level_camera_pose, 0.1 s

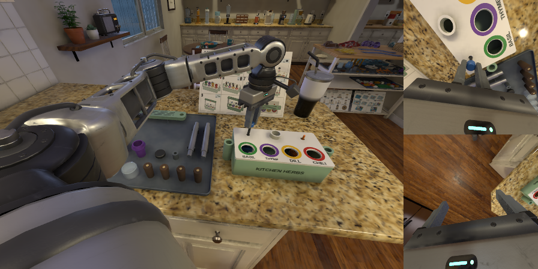R 466 98 -79, 0 100 0, -69 0 72, 110. L 161 299 419, 0 100 0, -78 1 -62, 21. Base. Head 46 40. Camera 438, 0 64 77, 100 0 0
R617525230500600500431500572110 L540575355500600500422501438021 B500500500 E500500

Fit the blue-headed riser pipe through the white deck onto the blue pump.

L540579355501600500422501438010
